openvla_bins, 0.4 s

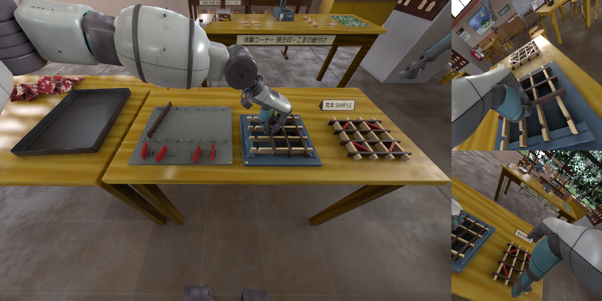R 465 -143 339, 0 61 79, 4 -79 61, 119, tips 21 -14 152, 30 130 154, 6 130 155. L 162 -76 548, 6 60 80, -99 14 -4, 0, tips 20 -47 153, 25 -68 155, 9 -56 79. Base. Head 3 52. Camera 420, 0 -61 -79

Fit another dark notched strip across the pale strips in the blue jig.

128 128 128 128 128 128 255 128 128 128 128 128 128 128 128 128 127 132 132 128 128 128 0 128 128 128 128 128 128 128 128 128 128 128 128 128 128
